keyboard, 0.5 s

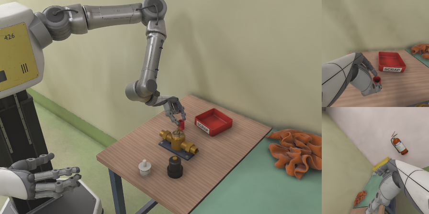R -256 535 577, 71 18 68, 70 -11 -71, 104, tips 9 -10 133, 25 112 135, 7 113 135, -11 113 131. L 55 818 1133, 48 80 -36, -59 0 -80, 14, tips 15 -30 134, 17 -73 135, 7 -48 68, -11 -47 60. Base. Camera 1665, -2 55 83, 100 3 0

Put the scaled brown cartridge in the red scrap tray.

L> a6 r80 s41 e5 l1 z4 thumb 0 3 0 index 0 -4 0 middle 0 0 7 ring 0 3 7
